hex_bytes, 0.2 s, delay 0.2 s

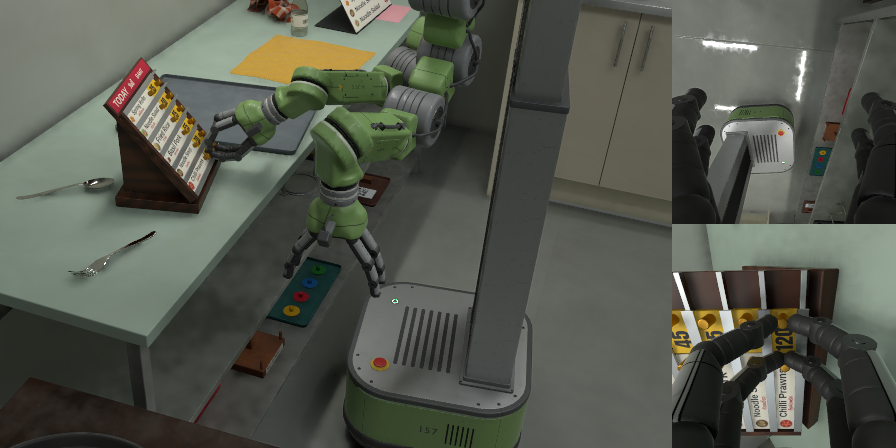R -222 863 1571, -79 61 10, 61 79 -5, 7, tips 18 -12 147, 18 11 146, -18 6 146, -18 -7 146. L 32 837 1105, 0 100 0, -96 0 28, 126, tips 18 74 147, 18 -74 147, -18 -74 147, -18 74 147. Base. Camera 927, 2 56 83, 100 -4 0

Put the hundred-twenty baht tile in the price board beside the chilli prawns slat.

7FA80079A800800800DBA8007BC7FD80083D80080085A8028007A6802800800800800800800000800800800800800800800800800800800800800800800
